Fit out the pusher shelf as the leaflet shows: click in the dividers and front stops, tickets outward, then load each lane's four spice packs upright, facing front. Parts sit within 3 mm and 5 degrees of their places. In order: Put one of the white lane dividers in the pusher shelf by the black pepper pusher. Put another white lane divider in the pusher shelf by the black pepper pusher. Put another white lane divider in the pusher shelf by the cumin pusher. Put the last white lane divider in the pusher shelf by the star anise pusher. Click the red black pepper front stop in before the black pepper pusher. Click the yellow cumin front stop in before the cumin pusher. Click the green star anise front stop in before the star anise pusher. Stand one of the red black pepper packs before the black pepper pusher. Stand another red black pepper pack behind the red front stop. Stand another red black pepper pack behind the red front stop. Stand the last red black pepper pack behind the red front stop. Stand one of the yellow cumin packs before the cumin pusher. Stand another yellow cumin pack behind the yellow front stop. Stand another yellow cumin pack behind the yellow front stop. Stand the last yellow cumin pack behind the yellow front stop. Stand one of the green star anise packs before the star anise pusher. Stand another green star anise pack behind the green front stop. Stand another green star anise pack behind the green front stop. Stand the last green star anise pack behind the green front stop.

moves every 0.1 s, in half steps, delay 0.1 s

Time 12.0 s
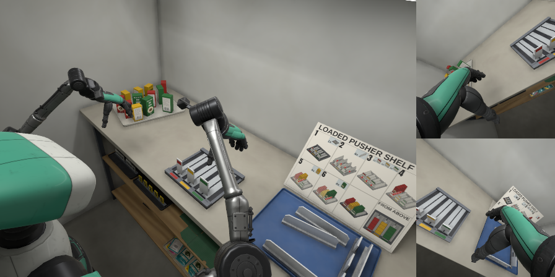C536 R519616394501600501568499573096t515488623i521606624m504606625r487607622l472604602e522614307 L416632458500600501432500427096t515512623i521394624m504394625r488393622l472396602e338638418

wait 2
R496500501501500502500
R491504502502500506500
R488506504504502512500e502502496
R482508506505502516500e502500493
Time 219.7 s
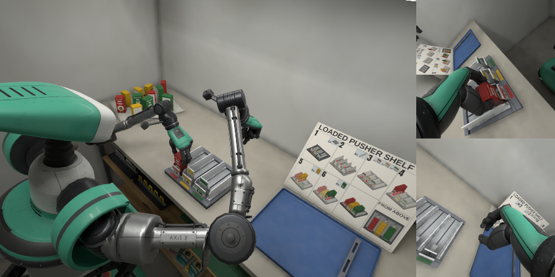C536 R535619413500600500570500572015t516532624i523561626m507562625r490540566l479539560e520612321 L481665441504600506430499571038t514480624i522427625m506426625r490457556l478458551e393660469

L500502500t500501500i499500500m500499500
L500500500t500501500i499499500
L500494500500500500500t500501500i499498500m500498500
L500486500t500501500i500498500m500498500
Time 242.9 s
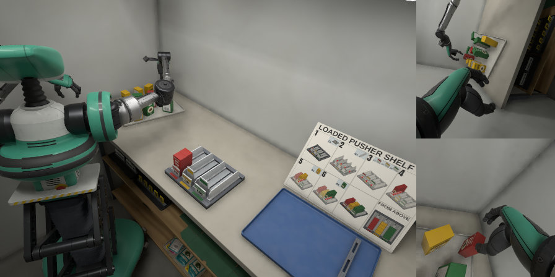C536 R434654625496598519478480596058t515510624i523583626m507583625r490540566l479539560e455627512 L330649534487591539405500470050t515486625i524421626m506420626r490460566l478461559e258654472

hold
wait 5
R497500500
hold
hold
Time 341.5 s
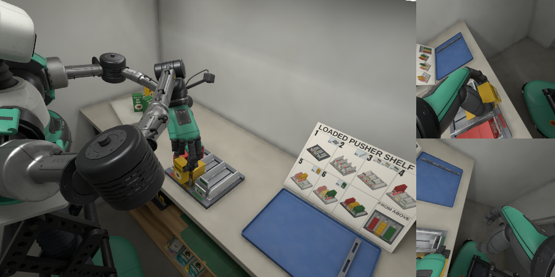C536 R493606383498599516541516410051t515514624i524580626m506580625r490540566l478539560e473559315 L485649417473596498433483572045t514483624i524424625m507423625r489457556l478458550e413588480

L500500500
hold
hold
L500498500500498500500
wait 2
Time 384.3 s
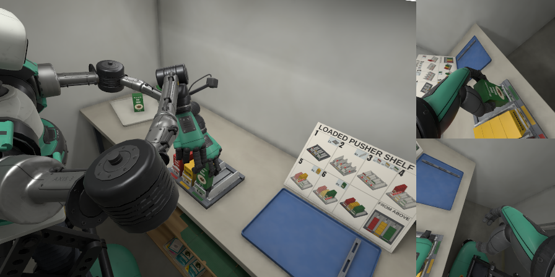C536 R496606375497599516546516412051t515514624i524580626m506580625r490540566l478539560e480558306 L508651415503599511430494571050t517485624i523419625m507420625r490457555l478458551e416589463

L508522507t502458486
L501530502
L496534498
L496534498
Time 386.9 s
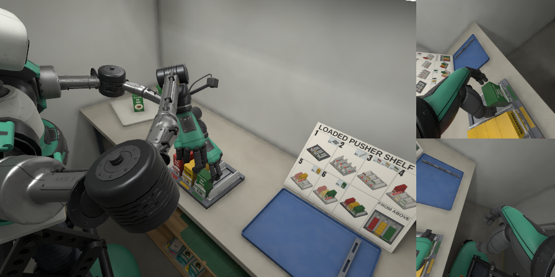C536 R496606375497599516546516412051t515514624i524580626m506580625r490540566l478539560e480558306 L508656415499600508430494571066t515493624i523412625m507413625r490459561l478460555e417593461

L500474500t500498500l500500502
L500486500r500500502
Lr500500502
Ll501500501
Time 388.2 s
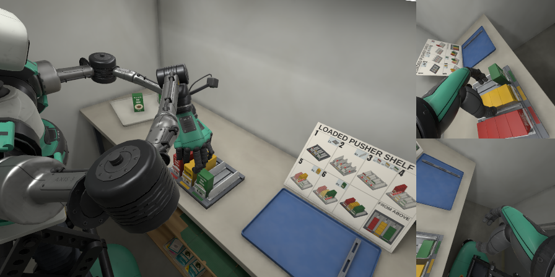C536 R496606375497599516546516412051t515514624i524580626m506580625r490540566l478539560e480559306 L498649435499600508421495560068t515495624i523412625m507412625r490460566l478461560e405587476

L449500598500480500500e430494547
L447502597500480500500e427496542
L449500598500480500500e429496535
L446502598500482500500e430498530
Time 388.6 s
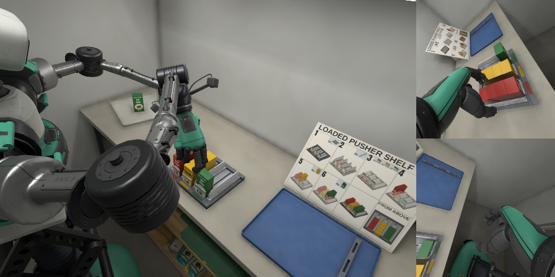C536 R496606375497599516546516412051t515514624i524580626m506580625r490540566l478539560e480558306 L486649456499600508412496548068t515495624i523412625m507412625r490460566l478461560e389586487

L445502596500482500500e426498525
L443502595500482500500e430498520
L443502595500480500500
L443502595500480500500
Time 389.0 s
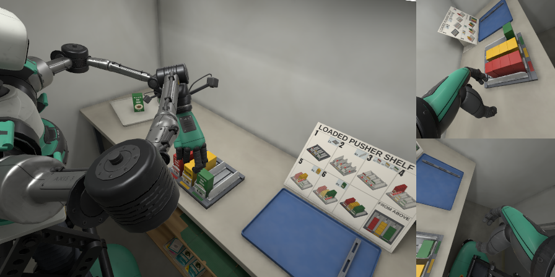C536 R496606375497599516546516412051t515514624i524580626m506580625r490540566l478539560e480558306 L474650477499600507406497535068t515495624i523412625m507412625r490460566l478461560e373585492

L443500595503482500500
L442502596503482500500
L441502594500482500500
L439502593500480500500e447494499
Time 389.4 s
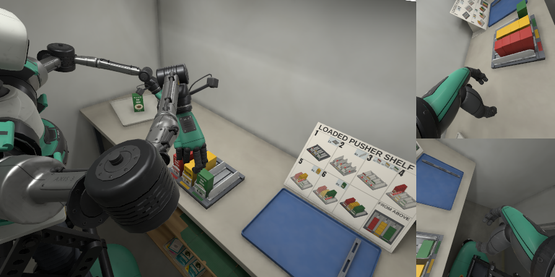C536 R496606375497599516546516412051t515514624i524580626m506580625r490540566l478539560e480558306 L461650498499600508402497521068t515495624i523412625m507412625r490460566l478461560e358586494

L439500593502480499500
L438500591502480499500
L437502589500482500500
L437502592502482499500
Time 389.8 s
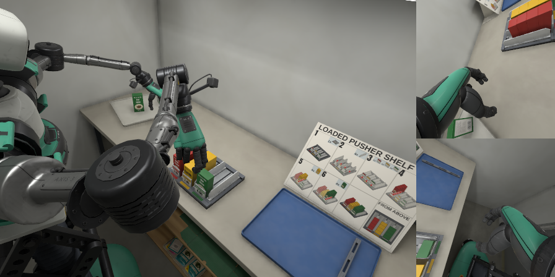C536 R496606375497599516546516412051t515514624i524580626m506580625r490540566l478539560e480558306 L447650517498600508400498507068t515495624i523412625m507412625r490460566l478461560e347585494

L435502591502482499500
L434502589502480499500
L434500589503480500500
L434500589501480502500
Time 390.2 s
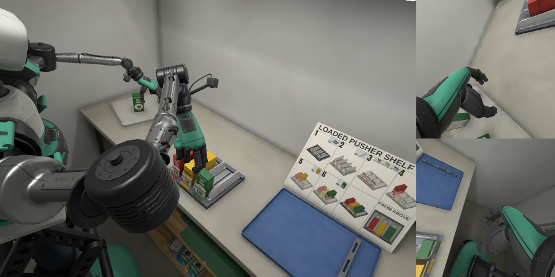C536 R496606375497599516546516412051t515514624i524580626m506580625r490540566l478539560e480558306 L433651537498600508400499492068t515495624i523412625m507412625r490460566l478461560e340586492

L433502587500480500500
L432502586502482499500
L432500586503482500500
L437502577503482500500e504496502
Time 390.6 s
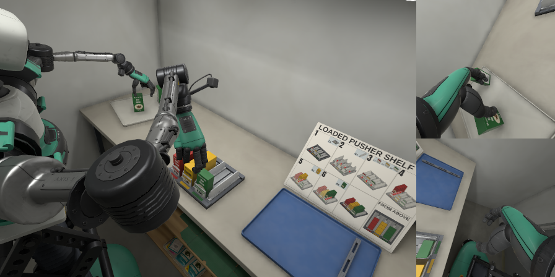C536 R496606375497599516546516412051t515514624i524580626m506580625r490540566l478539560e480558306 L418651556498600508402499478068t515495624i523412625m507412625r490460566l478461560e337586492

L446502565502484499500
L460504550502488499500
L472508533501492502500
L483506520501496502500
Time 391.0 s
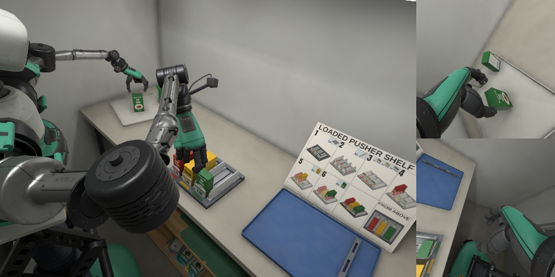C536 R496606375497599516546516412051t515514624i524580626m506580625r490540566l478539560e480559306 L407652569497600508405500468068t515495624i523412625m507412625r490460566l478461560e339587492

L491504512
L496502505
hold
L500500500500498500500
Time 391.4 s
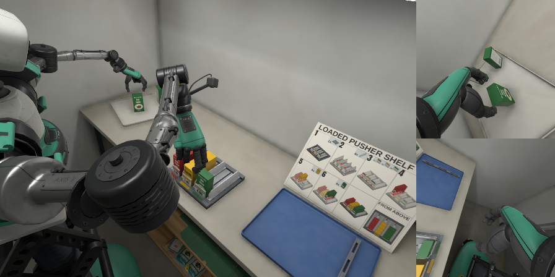C536 R496606375497599516546516412051t515514624i524580626m506580625r490540566l478539560e480559306 L405653571497600508406500467068t515495624i523412625m507412625r490460566l478461560e341587492

hold
hold
L503510498502502499500
L506520495503504500500
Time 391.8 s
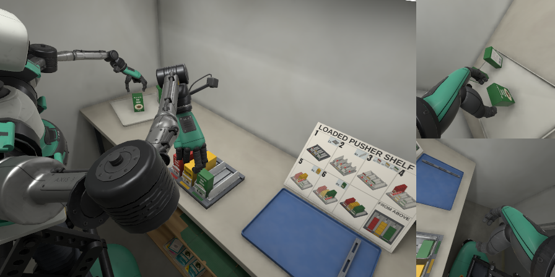C536 R496606375497599516546516412051t515514624i524580626m506580625r490540566l478539560e480559306 L406653571497600509406500467068t515495624i523412625m507412625r490460566l478461560e341587492

L506532495503504500500
L502538496
L499540498
L498536501
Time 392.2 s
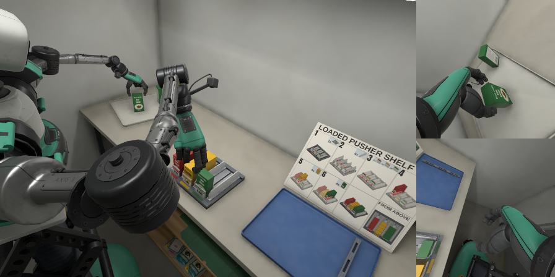C536 R496606375497599516546516412051t515514624i524580626m506580625r490540566l478539560e480559306 L407661570497599510405500469068t515495624i523412625m507412625r490460566l478461560e342589492

L498528501
L500518500
L499512498
L500506497
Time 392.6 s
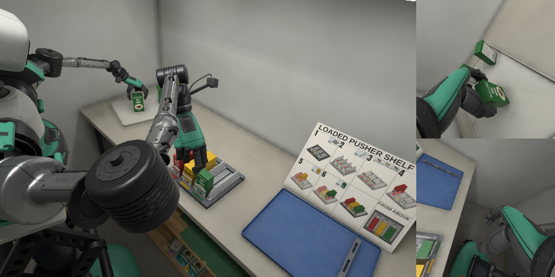C536 R496606375497599516546516412051t515514624i524580626m506580625r490540566l478539560e480559306 L406666571497599510405500469068t515495624i523412625m507412625r490460566l478461560e344592493

L500502500
hold
L500500500
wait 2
Lt500496500i500503500m500503500
Lt500494500i500505500m500505500
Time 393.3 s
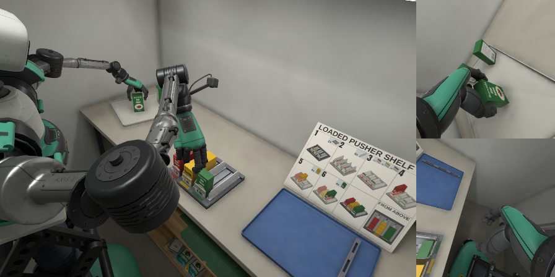C536 R496606375497599516546516412051t515514624i524580626m506580625r490540566l478539560e480559306 L406667571497599510405500469068t515495624i523412625m507412625r490460566l478461560e344592493

Lt500494500i500505500
Lt500495500i500505500m500505500
Lt500496500i500505500m500505500
Lt500496500i500505500m500505500
Lt500493500i500503500m499503499
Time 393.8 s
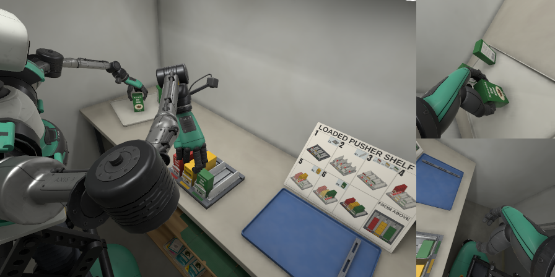C536 R496606375497599516546516412051t515514624i524580626m506580625r490540566l478539560e480559306 L406667571497599510405500469056t515489624i523418625m507418626r490460566l478461560e344592493

Lt501476496i499510499m499510497r500500498l500499498
Lt503461490i499518497m499517495r500500497l501500497
Lt504458487i498521496m500520494l501499497
Lt504457487i498523496m500522494r500500497l501499497
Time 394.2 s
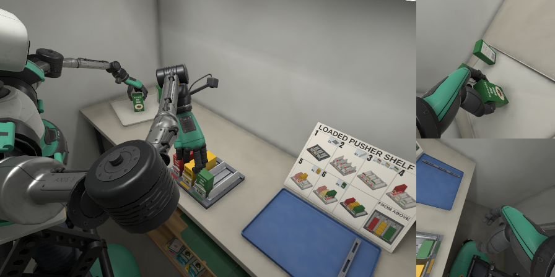C536 R496606375497599516546516412051t515514624i524580626m506580625r490540566l478539560e480559306 L406667571497599510405500469052t515486624i523419625m506419625r490460564l479461558e344592493

Li498524496m499523494r500500497
Li498524495l500500498
Lt504457486m499522494r500500497l500500498
hold
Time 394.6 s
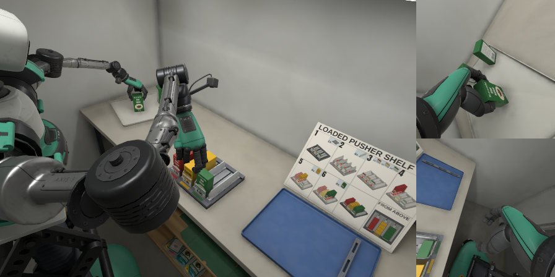C536 R496606375497599516546516412051t515514624i524580626m506580625r490540566l478539560e480559306 L406667571497599510405500469050t515486624i523420625m506420625r491460561l479460555e344592493

L500496500m500521494r500499497l500499498
L500492500
L500482500
L500476500i499522496r499499498l500499498
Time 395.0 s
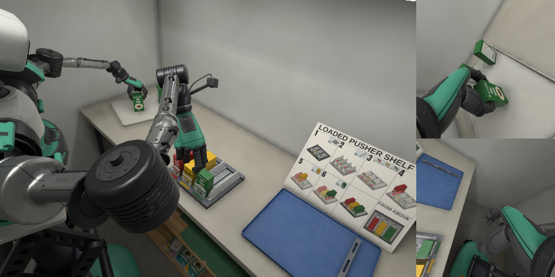C536 R496606375497599516546516412051t515514624i524580626m506580625r490540566l478539560e480559306 L406666571497599510405500469050t515486624i523421625m506420625r491459558l479459553e344592493

L500478500
L500482500
L499488498t503457486r500498499
L500492500
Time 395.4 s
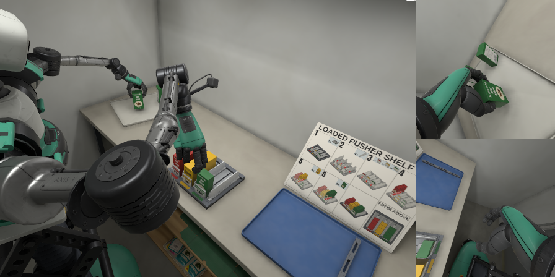C536 R496606375497599516546516412051t515514624i524580626m506580625r490540566l478539560e480559306 L406662571497599510405500469050t515486624i524420625m507420625r490458556l478458551e343590493

hold
hold
hold
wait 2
L519492478500504500500
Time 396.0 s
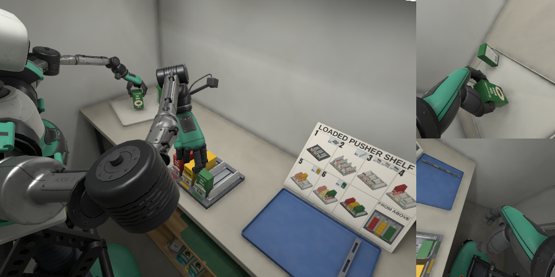C536 R496606375497599516546516412051t515514624i524580626m506580625r490540566l478539560e480559306 L406661571497599510405500469050t515486624i524421625m507420625r490457556l478458551e342590493

L540486457500510500500
L559482439500514500500
L568480427500516500500e497482502
L573478421500518500500e497484500
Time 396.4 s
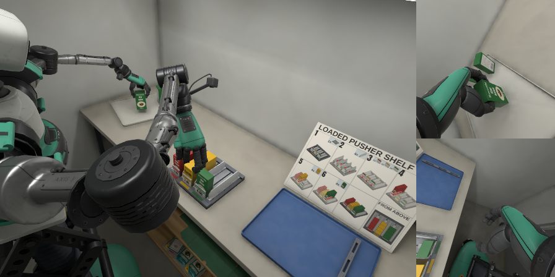C536 R496606375497599516546516412051t515514624i524580626m506580625r490540566l478539560e480559306 L414659563497599510403500475050t514486624i524421625m507420625r490457556l478458551e340589492

L573476418497518500500
L569480416497518500500t505457486
L568476417500518500500
L567478415500518500500
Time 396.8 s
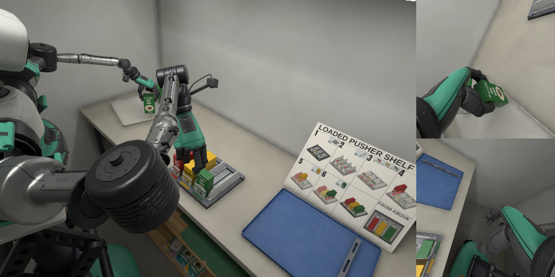C536 R496606375497599516546516412051t515514624i524580626m506580625r490540566l478539560e480559306 L430654545499599510401500488050t515486624i524421625m507420625r490457556l478458551e341586492

L565478414497518500500
L564478412497518500500
L563478411500518500500e525490504
L560478410500516500500e531488504
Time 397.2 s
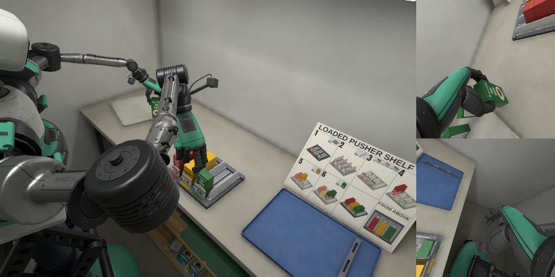C536 R496606375497599516546516412051t515514624i524580626m506580625r490540566l478539560e480559306 L445650527500600510400500501050t515486624i524420625m507420625r490457556l478458551e345586493

L557476410500516500500e532490503
L555480407498518501500e537494502
L555478407497518500500e540494503
L552478406499518498500e541494502
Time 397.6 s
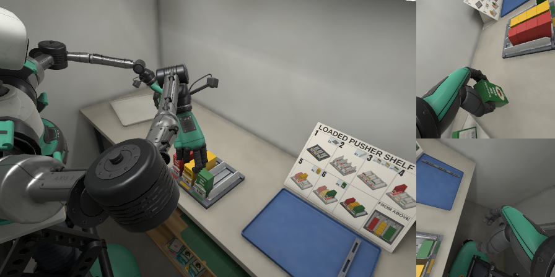C536 R496606375497599516546516412051t515514624i524580626m506580625r490540566l478539560e480558306 L457645507501599510401499514050t515486624i524420625m507420625r490457556l478458551e352584494

L551478404500518500500
L551474404500518500500
L548480404500518500500
L544480402500516500500
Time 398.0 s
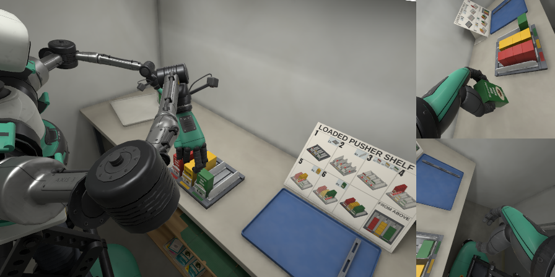C536 R496606375497599516546516412051t515514624i524580626m506580625r490540566l478539560e480559306 L469640487502599510404499527050t515486624i524420625m507420625r490457556l478458551e362582494

L544478402500516500500e557488490
L543480403499518498500e558486487
L540484403499518498500e560488483
L537490402500518500500
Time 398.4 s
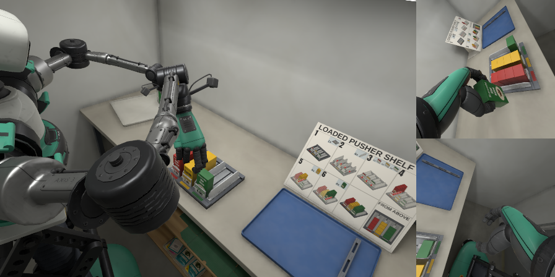C536 R496606375497599516546516412051t515514624i524580626m506580625r490540566l478539560e480559306 L479636466503599510408499539050t515486624i524420625m507420625r490457556l478458551e375580492

L536492398500518500500
L535496396500518500500
L533494398499518498500e563494468
L532492396499518498500
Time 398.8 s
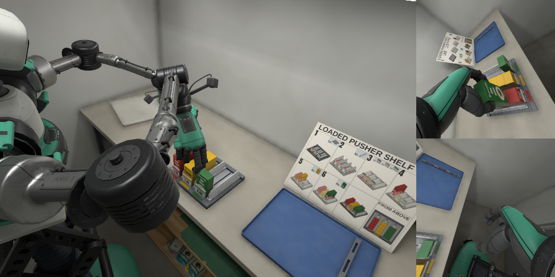C536 R496606375497599516546516412051t515514624i524580626m506580625r490540566l478539560e480558306 L487634444504599510414499551050t515486624i524420625m507420625r490457556l478458551e389580487

L529492396500518500500
L525496396500518500500
L524500402499516498500e557500453
L519510416499514498500e548504457
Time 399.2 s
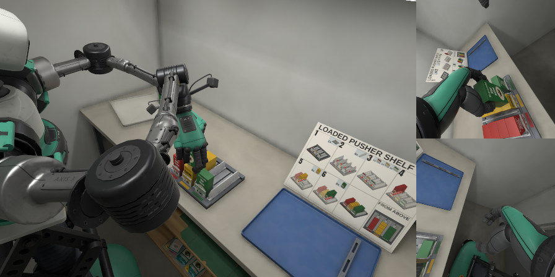C536 R496606375497599516546516412051t515514624i524580626m506580625r490540566l478539560e480558306 L494633421505599509422498563050t515486624i524420625m507420625r490457556l478458551e403579478

L514520432499512498500e538508461
L508542454500508500500
L505552474
L502558486499502498500
